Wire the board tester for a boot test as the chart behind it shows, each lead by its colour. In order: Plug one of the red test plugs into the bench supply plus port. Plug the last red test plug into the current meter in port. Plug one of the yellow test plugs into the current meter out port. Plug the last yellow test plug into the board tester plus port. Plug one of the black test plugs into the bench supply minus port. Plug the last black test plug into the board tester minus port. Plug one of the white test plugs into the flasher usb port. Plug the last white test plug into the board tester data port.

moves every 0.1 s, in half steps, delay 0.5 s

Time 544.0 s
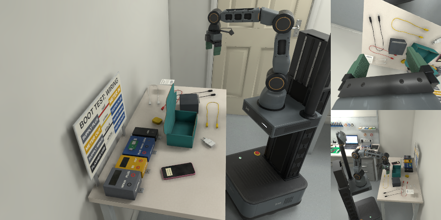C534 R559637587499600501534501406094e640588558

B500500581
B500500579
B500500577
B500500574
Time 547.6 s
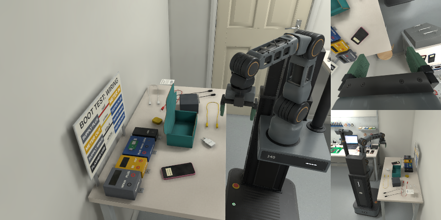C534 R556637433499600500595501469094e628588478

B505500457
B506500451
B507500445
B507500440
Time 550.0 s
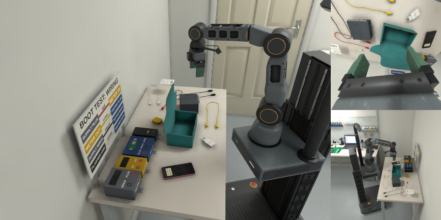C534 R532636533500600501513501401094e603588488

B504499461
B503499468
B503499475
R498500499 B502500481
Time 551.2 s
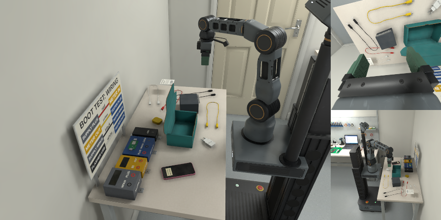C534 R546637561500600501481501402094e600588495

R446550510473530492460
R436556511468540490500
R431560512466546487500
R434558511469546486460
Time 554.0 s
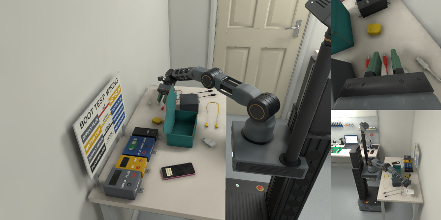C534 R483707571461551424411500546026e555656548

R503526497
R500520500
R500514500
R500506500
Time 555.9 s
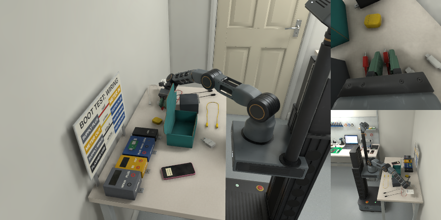C534 R484715570462553424411500545012e555657548

R500450494
R503420490504498501500
R506400489507496504500
R509388490509496505500
R513388492511494506500
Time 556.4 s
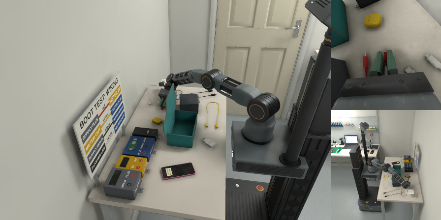C534 R485715570462553424411500545011e555655548

R513392492513494506500
R514390490514494509500
R516390490516494509500
R516392490518494510500
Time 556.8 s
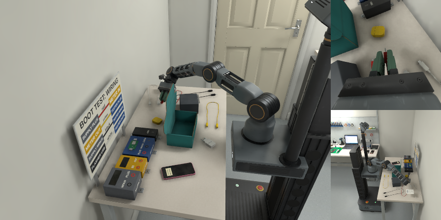C534 R485696568461555426410496544011e557638544

R516394488520494510500
R516394488522494511500
R514392488524494512500
R513392485526494512500
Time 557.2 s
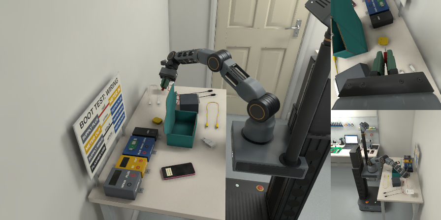C534 R488672566461560430409487539011e563622537

R512394481526494512500
R512394476525492514500
R510396468527492515500
R507402458527490515500
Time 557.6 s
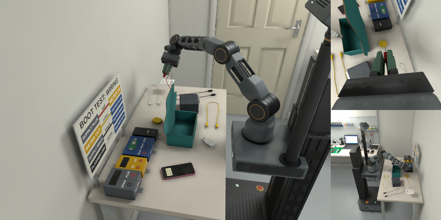C534 R491649564459567438409474532011e569610530

R502414442526486512500
R494426425522484509500
R491444409519480506500
R488458400515478505500
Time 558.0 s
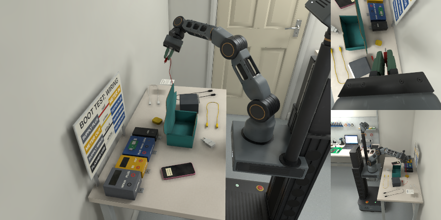C534 R494628560455573448411461522011e573604524

R482474396513476504500
R481484393514474502500
R480490391514472502500
R480494391513472504500
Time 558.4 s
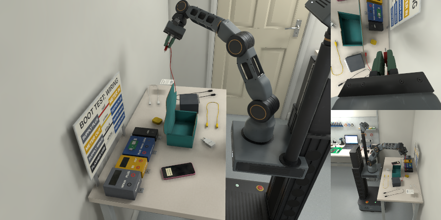C534 R494607545453578459414450502011e578596512

R479498393513474506500
R479498393515474507500
R479500393514474509500
R477500392513474511500
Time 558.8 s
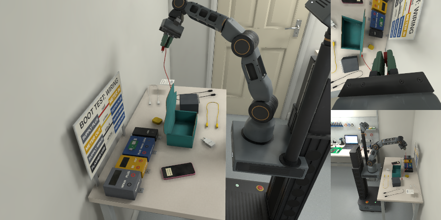C534 R490602522459582460416449480011e579593503

R481500393515474511500
R482500392515472513500
R486498391514474515500
R490498392514474517500
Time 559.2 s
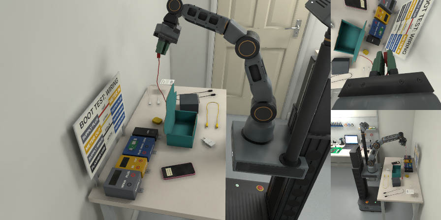C534 R485601498463585462425449458011e579592495

R496500392513474519500
R502502394511474518500
R509504406510478516500
R513506425509482511500
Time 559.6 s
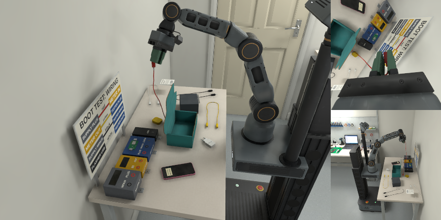C534 R481602474463586464440449439011e577593489

R513508445508486509500
R509508463505490506500
R506504481
R502500494500498500500
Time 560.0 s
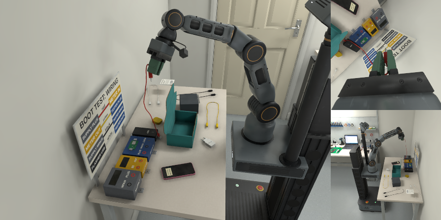C534 R480602451459584465460449424011e578592483

R500500500
hold
hold
hold
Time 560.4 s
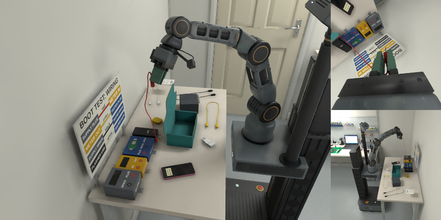C534 R483603440457584466470451418011e580592480

hold
hold
hold
hold
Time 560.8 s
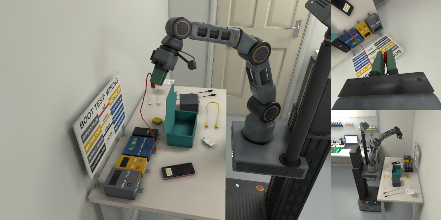C534 R483603439457584465471451418011e580592480

hold
hold
hold
hold
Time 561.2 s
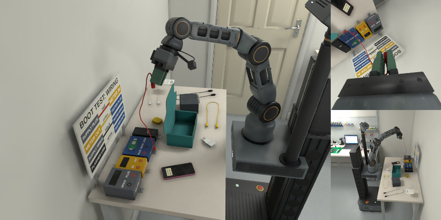C534 R483603439458584465471451418011e580592480

hold
hold
hold
hold
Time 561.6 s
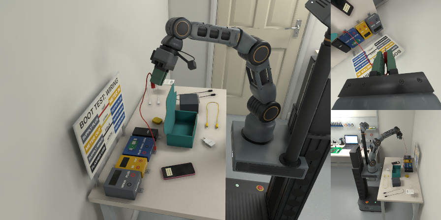C534 R483603439458584465471451418011e580592480

hold
hold
hold
hold
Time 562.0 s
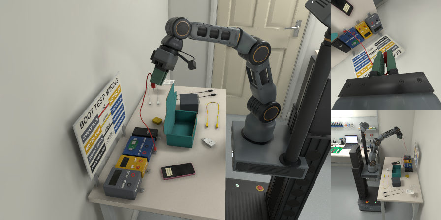C534 R483603439458584465471451418011e580592480

hold
hold
hold
hold
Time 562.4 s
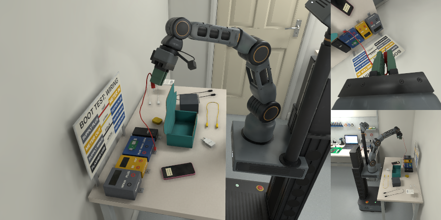C534 R483603439458584465471451418011e580592480

hold
R522504511501500498500
R547508523502502494500
R577508535505504497500
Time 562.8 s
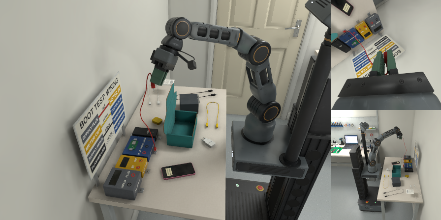C534 R483603439458584465471451418011e580592480

R595512538508504500500
R607516534509502505500
R608518523508498507500
R604524503510492509500
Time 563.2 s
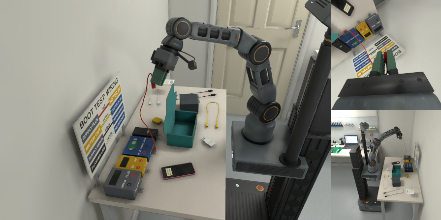C534 R486604441458584466470452418011e585590482

R595534479510484509500
R569552455513476506500
R537570436514474502500
R504582428517476499500
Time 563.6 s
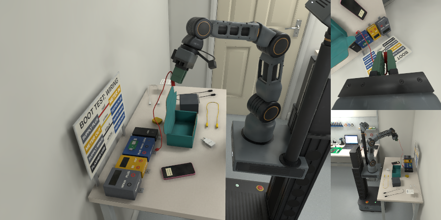C534 R507607448456585471469455416011e610587490

R484586432517480499500
R467586439517482499500
R454586448516486501500
R440584456516490503500
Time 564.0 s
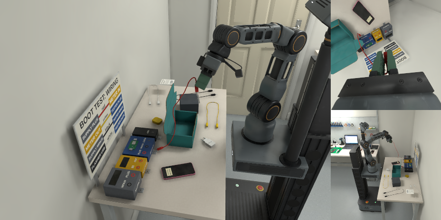C534 R524614444454584472482460410011e620589496

R432580464516490503500
R423578472513492504500
R417576478511494506500
R415572484509494505500
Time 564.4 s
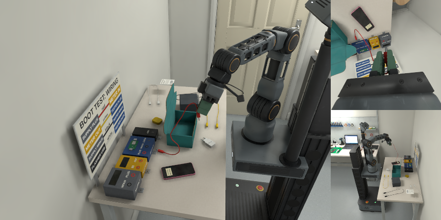C534 R520635427459588477498474404011e607587489

R409570490508494507500
R404566497508494509500
R401562502508496509500
R398556510505496510500
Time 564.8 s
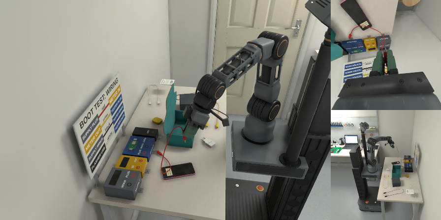C534 R505653420458589484505485401011e590590477

R397554516503498509500
R399552523503500509500
R404554526503500509500
R428558528505498506500
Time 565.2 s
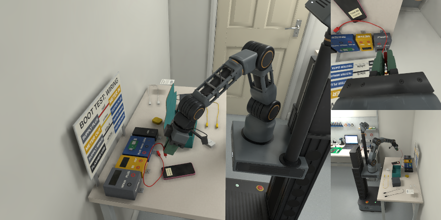C534 R486668418455588488510492401011e574597467

R456558526506498502500
R483550520504500499500
R498538514503500497500
R504520508
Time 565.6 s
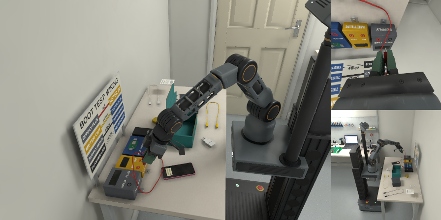C534 R465680421450586490512496401011e558608463

R501506503501500498500
hold
hold
R496502499
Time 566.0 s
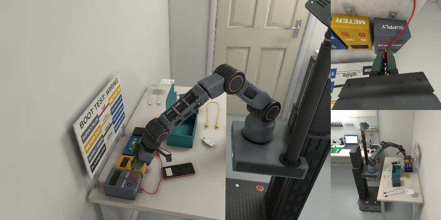C534 R458692425449586493514500401011e552614463

R494504498499500502500
R492506498499500504500
R494506498
R496506499
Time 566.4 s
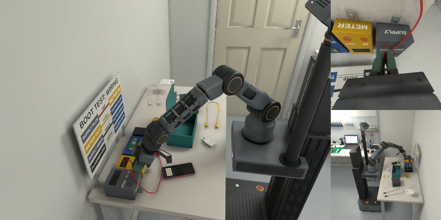C534 R458694426450587493514500401011e552614463

R498506499
R500508500
R500508500
R500512500
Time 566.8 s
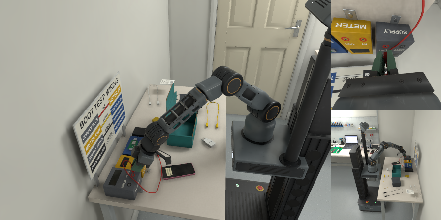C534 R457695425449586493514500401011e551616462

R500516500
R499518502
R499522502
R499524502
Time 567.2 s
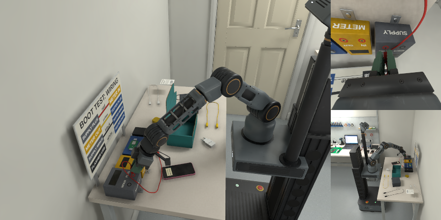C534 R456696425449586493514500401011e551616462

R501528503
R504534501
R503532503
R503532503
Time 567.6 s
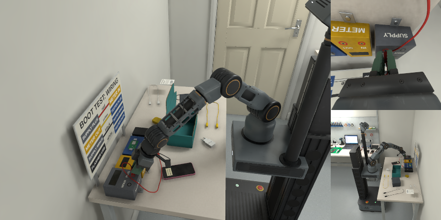C534 R456698425448585492514499401011e550617462

hold
R501522503
R499512502
R499504502
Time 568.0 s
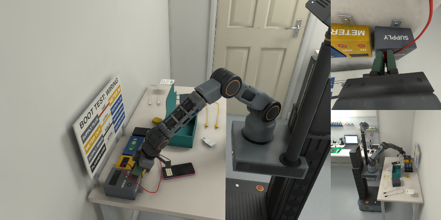C534 R457700425447584492514499401011e550617462

R497498501
R497496501
hold
hold
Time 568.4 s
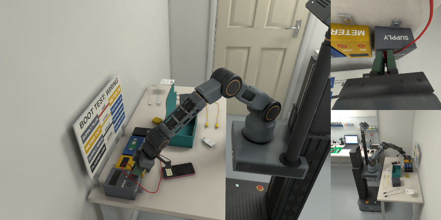C534 R457700425447585492514499401011e550617462

R500498500499500502515
hold
hold
hold
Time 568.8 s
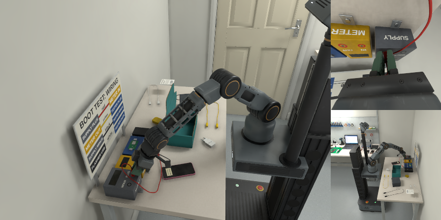C534 R456700425449586493514500401011e550617461

R499498502
hold
R500500500
hold
hold
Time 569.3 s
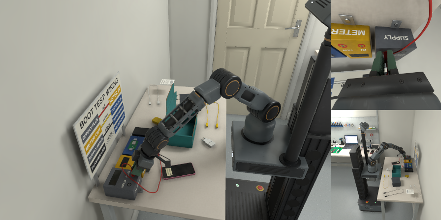C534 R456699425449585492514499401020e550617462

hold
R510478503
R521454507502496501500
R533430515514486496500
R543422524530476491500
R546434540539470483500
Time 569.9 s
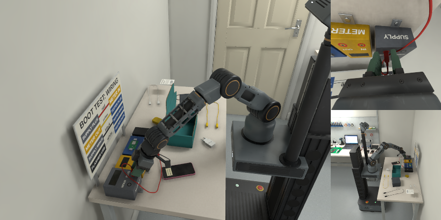C534 R456699425449585492514499401026e550617462

R544458554543466478500
R533488561542468473500
R527508561544470472500
R522520557545470470500
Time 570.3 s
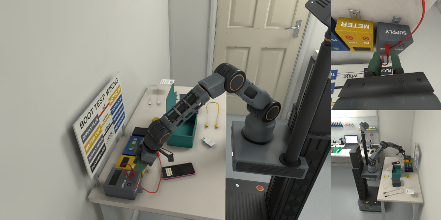C534 R461688427451587495521506402026e557609464

R518524556543468470500
R515524553543468471500
R514524548542468473500
R513520544541468475500
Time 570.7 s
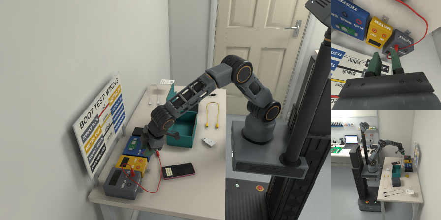C534 R470681439464593513546529416026e560606467

R513520546542468473500
R511520543540468473500
R510524541541468471500
R511526537543468471500
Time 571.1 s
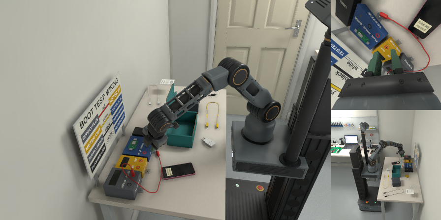C534 R474686450478591536571540442026e556609465

R510528535543470471500
R507532530541470471500
R505536525539470470500
R503536518534474473500
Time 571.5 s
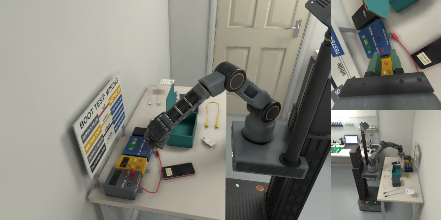C534 R477690460484580558589537474026e553613463

R503536511527480479500
R502534507519488485500
R501530504511494491500
R499518502
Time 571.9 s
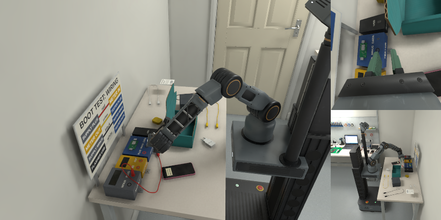C534 R479697467484562577598518506026e549619460

hold
R500500500500500500500
hold
R500502500
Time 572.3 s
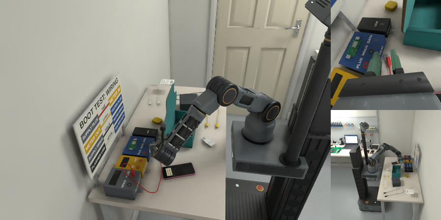C534 R479705469481550585598501521026e546626457

R500518500500498500500
R500534500501496498500
R500536500
R500526500
R500520500
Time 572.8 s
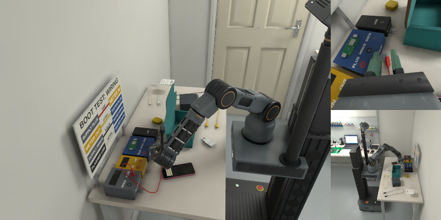C534 R479706470481549585598500521026e546626457

R500514500
hold
R500502500
R500502500498500499474
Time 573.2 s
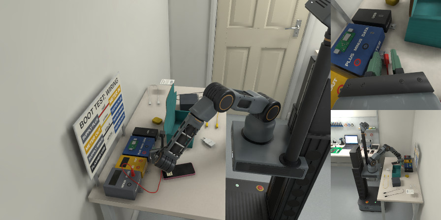C534 R479713470480549585597499523026e544630456

hold
hold
hold
hold
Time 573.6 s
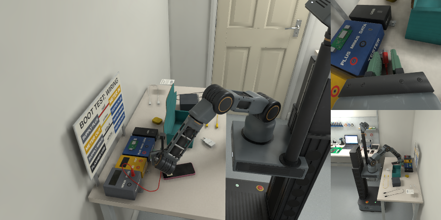C534 R479715470480549585597500523026e543631455

hold
hold
hold
hold
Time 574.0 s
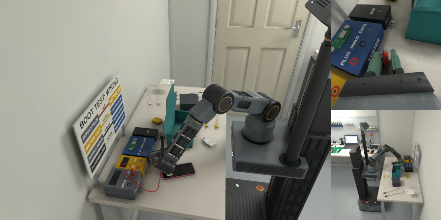C534 R479715470481549585597499523016e543631456

hold
R498478499499498504500
R497454497495500509500
R498446493482512517500
R497454491469524526500
R493462487463530530500
R492466485461534530500
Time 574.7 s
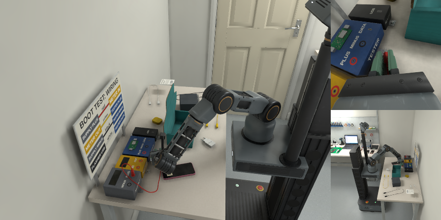C534 R479715469480550585597499523013e544630456

R489472482460534527500
R488478479460532527500
R486480477461532530500
R485482474462532528500
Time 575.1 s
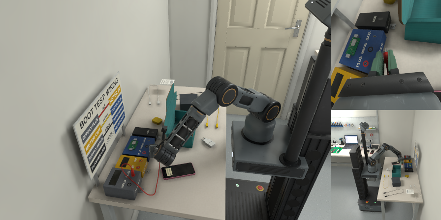C534 R478704468481560578598517510013e548621459

R484484472460532527500
R484484472460532527500
R483484474460532527500
R479484473460532527500
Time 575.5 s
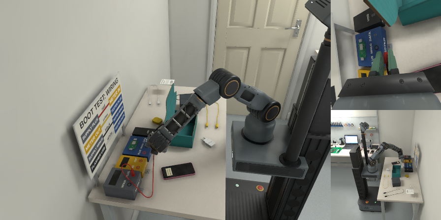C534 R476698463484577562591536478013e551616463

R478486470460530527500
R479486466457530529500
R477490466457532529500
R473492464458530527500
